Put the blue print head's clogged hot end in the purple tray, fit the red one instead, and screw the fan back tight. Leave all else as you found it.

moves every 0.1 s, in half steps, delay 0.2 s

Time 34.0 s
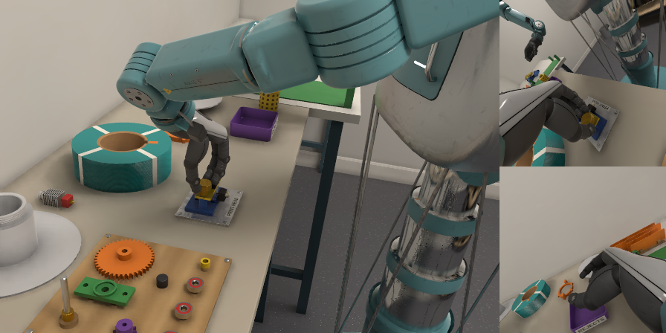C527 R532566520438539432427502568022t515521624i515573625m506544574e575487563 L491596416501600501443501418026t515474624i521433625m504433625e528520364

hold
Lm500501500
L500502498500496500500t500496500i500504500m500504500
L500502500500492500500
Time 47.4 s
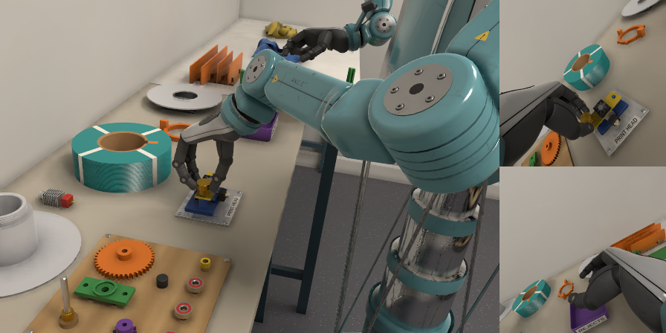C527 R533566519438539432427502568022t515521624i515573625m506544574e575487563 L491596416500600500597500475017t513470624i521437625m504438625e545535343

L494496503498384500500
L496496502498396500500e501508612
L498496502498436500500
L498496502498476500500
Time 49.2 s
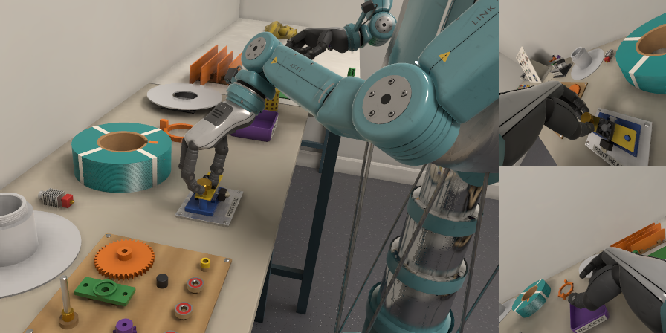C527 R533566519438539432427502568022t515521624i515573625m506544574e575487563 L490596416499600501573501569017t514470624i521437625m504438625e549544371

L498500502500590498500t500501500i500498500m500498500
L504502498498610498500t500501499i500497500m500498499e492478390
L506502495498614498500t500501499i500497500m500498499
L506502495500616498500t500502499m500498500e481450401
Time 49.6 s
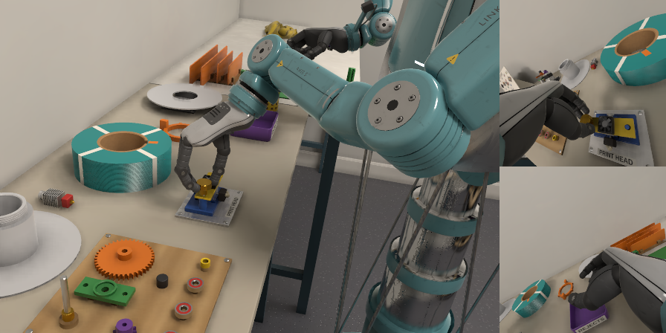C527 R533566520438539432427502568022t515521624i515573625m506544574e575487563 L490596417499600500596501529022t514473625i521436625m503436626e548542356

L504502498500614498500
L502502498500608498500t500501500m500498500
L502502498500600498500t501500500
L500500496500588498500t501499500m501499500
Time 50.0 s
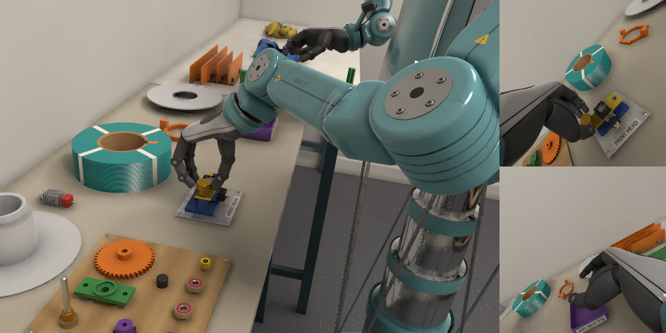C527 R533566519438539432427502568022t515521624i515573625m506544574e575487563 L491596417499600500591501458026t514475624i521433625m503434625e545534342

L497500494500574498500
L497500494500566498500
L498500496500564500500
L498500498500568500500
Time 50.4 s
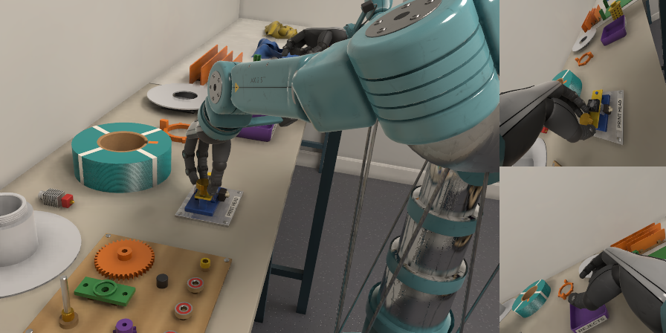C527 R533566519438539432427502568022t515521624i515573625m506544574e575487563 L491596416500600499548500412026t514474624i521433625m504433625e536521338

L498498500500574500500
L500500500502578498500
L500500500500590498500
L500500500500596500500
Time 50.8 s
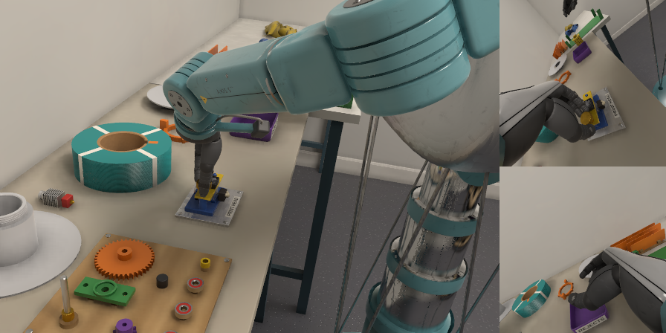C527 R533566519438539432427502568022t515521624i515573625m506544574e575487563 L491596416500600499500499400026t515474624i521433625m504433625e532520344

L500498500500568500500
L500498500500530500500
hold
hold
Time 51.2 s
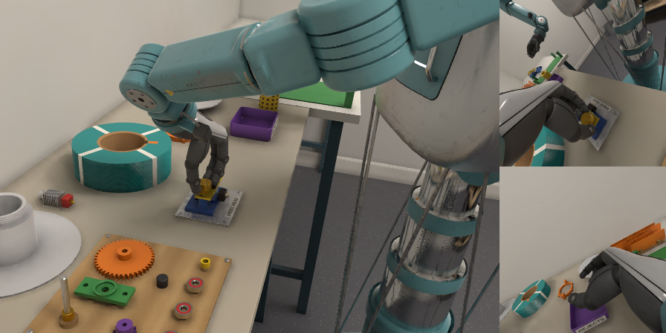C527 R532566520438539432427502568022t515521624i515573625m506544574e575487563 L491596416501600501445501417026t515474624i521433625m504433625e528520363

hold
L500502500500498500500t501496500i500504500m500505500
L500502500500494500500
L500502500500492500500t500496500i500505500m500505500
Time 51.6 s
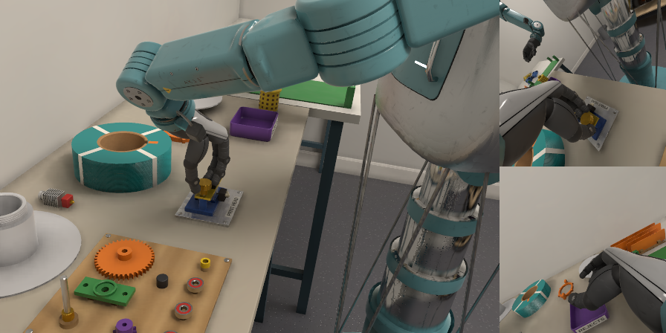C527 R533566519438539432427502568022t515521624i515573625m506544574e575487563 L491596416500600500442500418026t515474624i521433625m504433625e528520364

L500502500500482502500t500501500i501500500
L500502500498448502500t501494499i500504499m500502499
L500502498498412500500t502486496i499508497m500503498
L500500498500408500500t502481494i499512496m500505497e525498407
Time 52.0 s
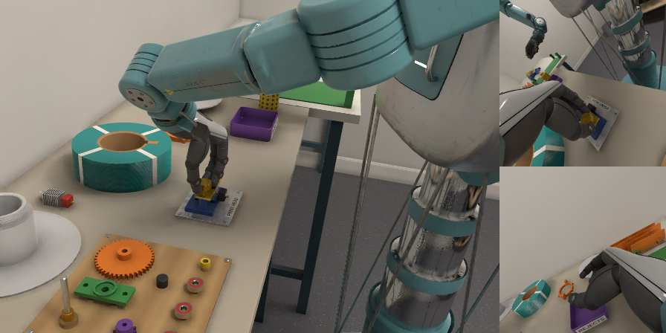C527 R533566520438539432427502568022t515521624i515573625m506544574e575487563 L491596416500600500448500415021t515473624i521436626m504437626e529521361

L500498500502418500500t502483495
L500498502502426500500m500506498
L500498502502430500500
L502498502502434500500e516504474
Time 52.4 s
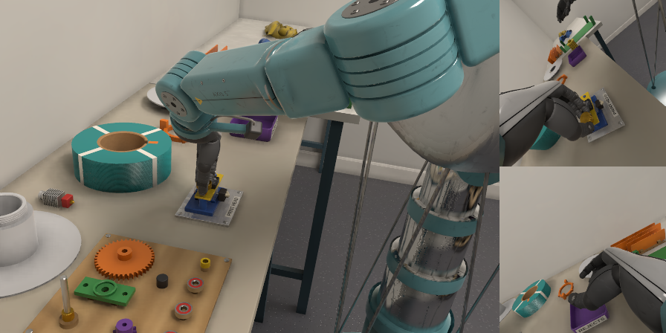C527 R533566519438539432427502568022t515521624i515573625m506544574e575487563 L491597416500600499512499401018t514470624i522437625m504437625e533520341

L500498502502436500500t503484495
L500500504500430500500
L500498504500414500500
L498498502500400500500
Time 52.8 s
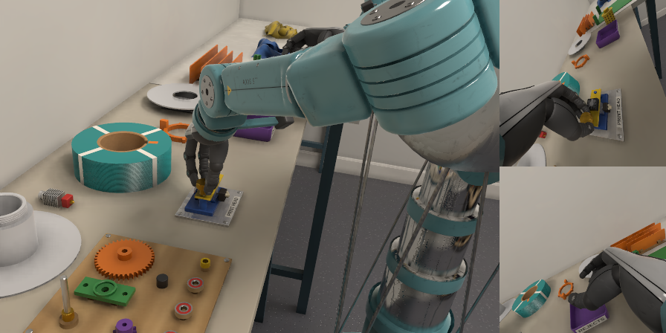C527 R532566519438539432427502568022t515521624i515573625m506544574e575487563 L491597416500600500551500414018t514470624i522437625m504437625e536521338

L496498502500390502500
L496498502500386502500e529564574
L496496502500384502500
L496496500498384500500
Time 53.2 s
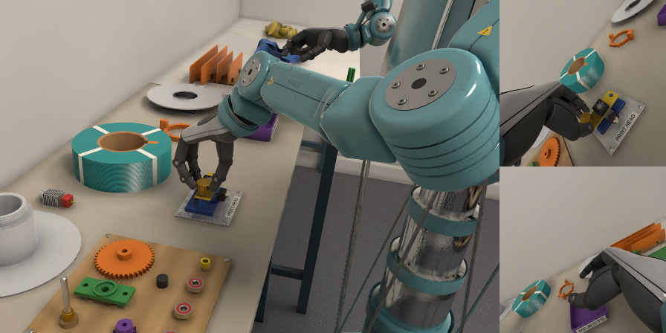C527 R533566519438539432427502568022t515521624i515573625m506544574e575487563 L491597417500600500597500475018t514470624i522437625m504437625e547539347

L496496500498386500500e505522618
L498496500498396500500
L500496500498434500500t505483495
hold
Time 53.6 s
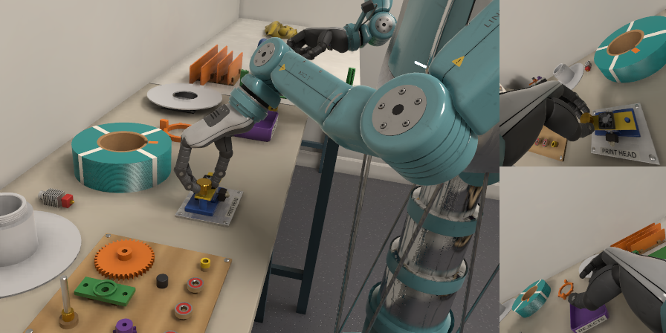C527 R533566519438539432427502568022t515521624i515573625m506544574e575487563 L490596417500600501589500545018t514471624i521438625m504438625e549544363

hold
hold
L500500500500500500500
hold
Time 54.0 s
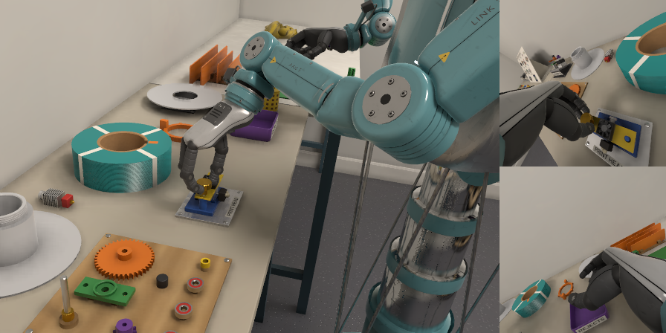C527 R533566519438539432427502568022t515521624i515573625m506544574e575487563 L490596416499600500573500569018t514471624i521438625m504438625e549544372

hold
hold
hold
L500498502500506498500t502490498i499505499m500503499
L498496502500518498500t500499500i500501500m500501500
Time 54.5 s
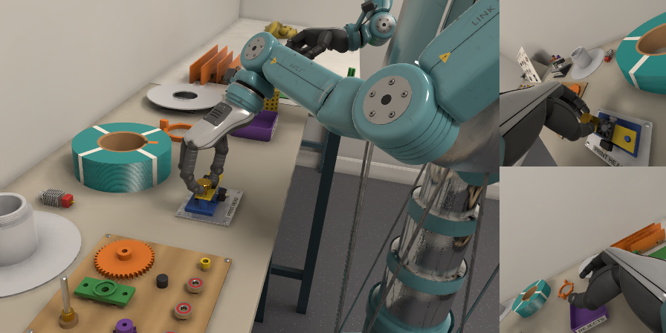C527 R533566519438539432427502568022t515521624i515573625m506544574e575487563 L490596416499600500573500569018t514471624i522438625m504438625e549545372

L498498502500554500500t500501500i500499500m500499500
L500500502500590500500t500501500i500499500m500498500
L504502500500610500500t500502500i500497500m500498500e492478388
L504502498500614500500
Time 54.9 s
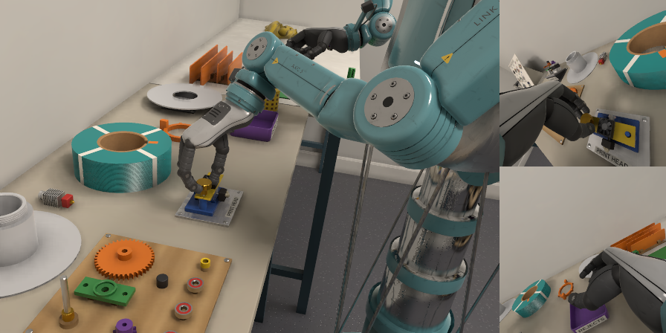C527 R533566520438539432427502568022t515521624i515573625m506544574e575487563 L490596417500600500584500555020t514472624i521437625m503437626e549545367

L504502498500614498500
L504502500500612498500e472442420
L504500498502606498500t500499500m500498500
L502500496502600498500i500499500
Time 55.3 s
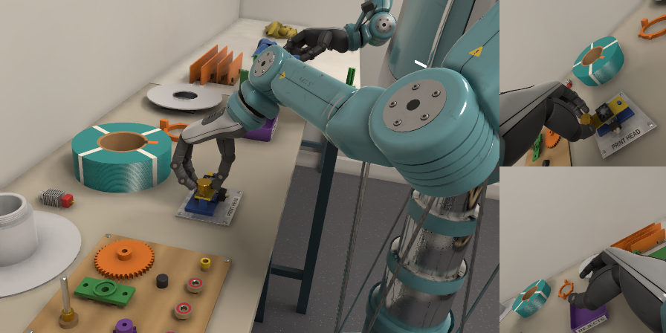C527 R533566519438539432427502568022t515521624i515573625m506544574e575487563 L490596417500600499597500477024t514474624i521435625m503435626e547538346

L500500496502588498500
L498500496502574500500m501499500
L498500496500566500500
L498500498500566500500t501500500
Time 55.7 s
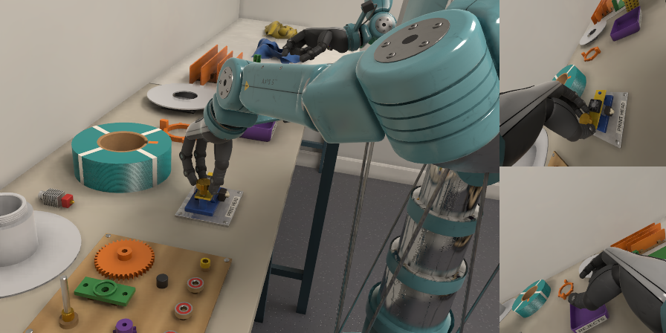C527 R533566519438539432427502568022t515521624i515573625m506544574e575487563 L491596417500600499558499418025t515473624i521434625m503433626e538524337

L498500498500570498500
L498500500500574498500
L500500500500580500500e492522563
L500500500500590500500
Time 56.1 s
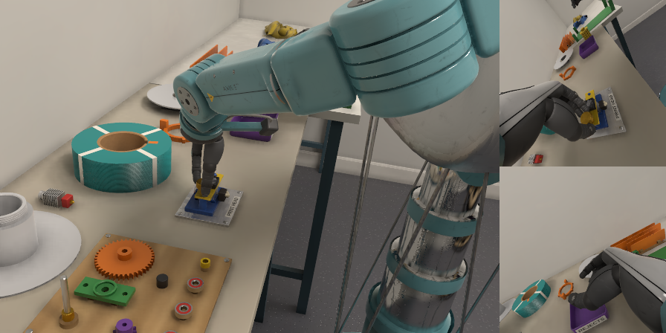C527 R533566519438539432427502568022t515521624i515573625m506544574e575487563 L491596416500600499513499401025t515473624i521433625m504433626e533519342

L502500500502594500500
L500498502502564500500
L500498500500526500500
hold
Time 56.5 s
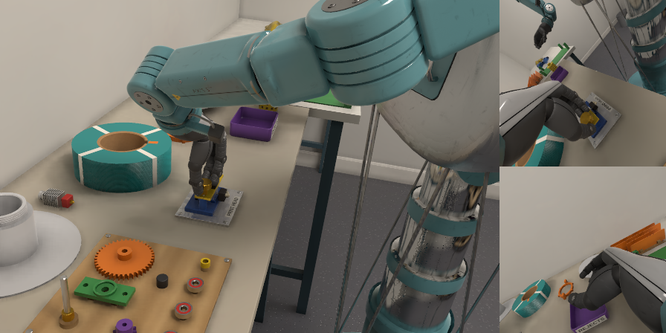C527 R533566519438539432427502568022t515521624i515573625m506544574e575487563 L491596416500600500452500412025t515473624i521433625m504433626e529521359

Lt499500500
L500500500498500500500
Lt500495500i500505500m500506500
L500502500500498500500
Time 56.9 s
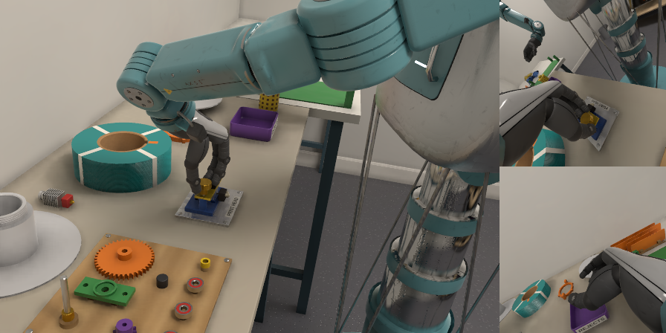C527 R533566519438539432427502568022t515521624i515573625m506544574e575487563 L491596416500600501443501418026t515474624i521433625m504433626e528521364

L500502500500494500500t500497500i500505500m500506500
L500502500500490500500i500501499m500501499
L500504500498466500500t501491497i499505498m500502498
L498504498498426500500t502484495i499509497m500504498e520506410
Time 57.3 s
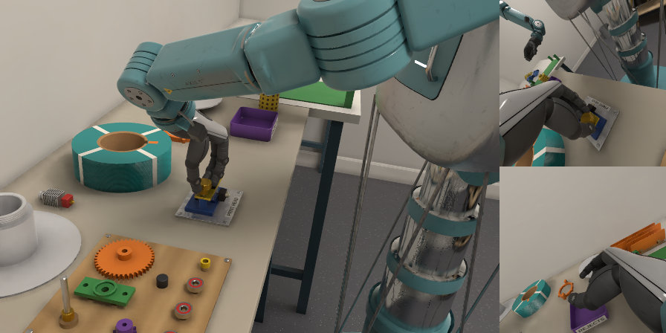C527 R533566519438539432427502568022t515521624i515573625m506544574e575487563 L491596416500600500445500417020t515472625i522437626m504437626e529521363

L500502500500406502500t502480494i499512497m500506498
L500500500502412502500
L500500500502422500500i499512496
L500500502502426500500
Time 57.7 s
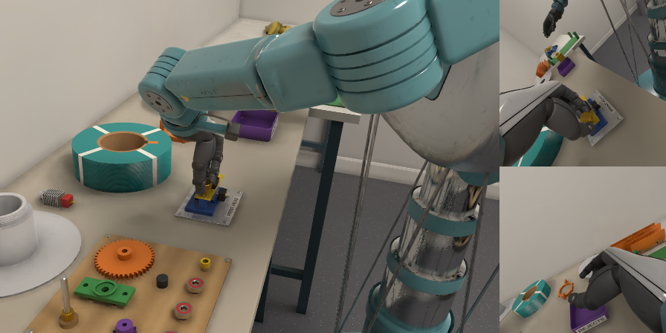C527 R533566519438539432427502568022t515521624i515573625m506544574e575487563 L491596416500600499484499401018t515470624i521437625m504437625e532522349

L500500502502430500500
L500500502502434500500e522520480
L500500502500432500500
L500500502500418500500
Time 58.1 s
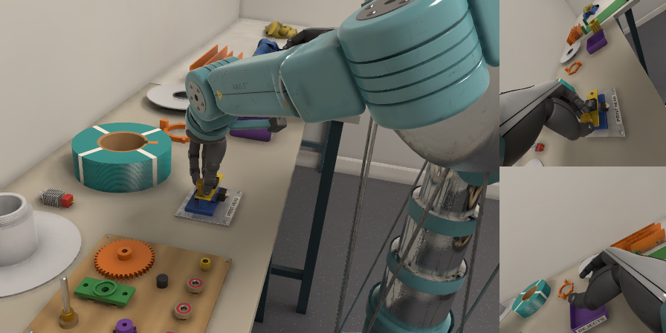C527 R533566520438539432427502568022t515521624i515573625m506544574e575487563 L491596416500600500537500407018t514470624i521438625m504437625e535520339

L498500502500404500500
L496500502500392500500
L496498502500386502500e533564571
L496498500498386502500
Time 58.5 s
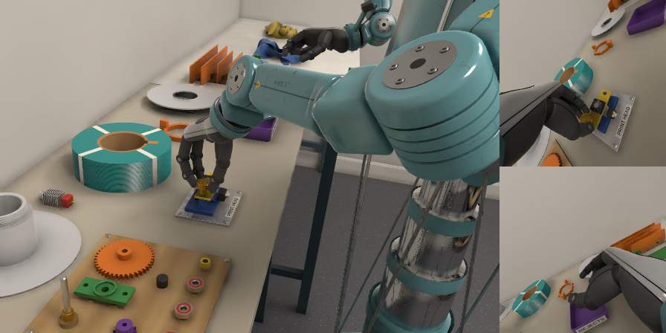C527 R533566519438539432427502568022t515521624i515573625m506544574e575487563 L491596417501600500582500442018t514470624i521438625m504437625e543532339

L496498500498386500500
L498500500498384500500e507526616
L498500500498388500500t504481494
L500498500498422500500
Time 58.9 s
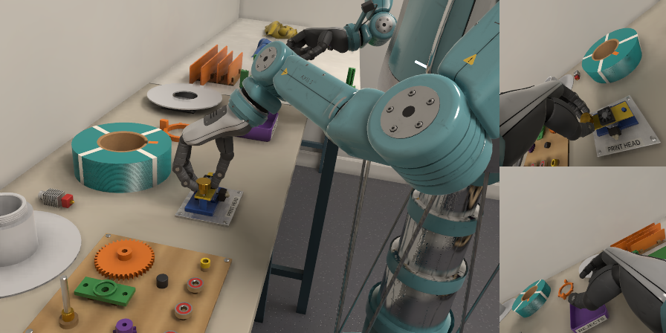C527 R533566519438539432427502568022t515521624i515573625m506544574e575487563 L490596417500600501598500520018t514470624i521438625m504438625e549543356

hold
hold
Lt503483495i499510497
Lt503487497i499508498m500504499
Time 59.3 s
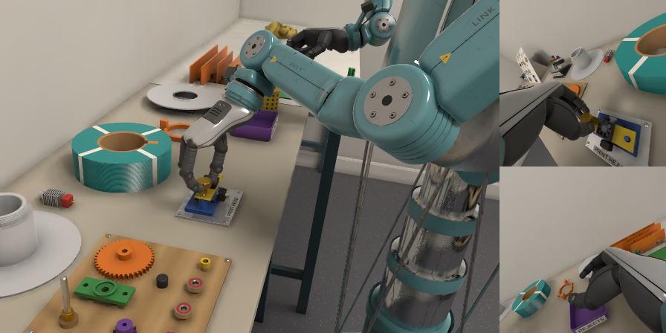C527 R533566520438539432427502568022t515521624i515573625m506544574e575487563 L490596417500600500573500569018t515470624i521438625m504438625e549545373

L500496502
L500486500t502487496
L498470496500506502500
L493454489501522506500
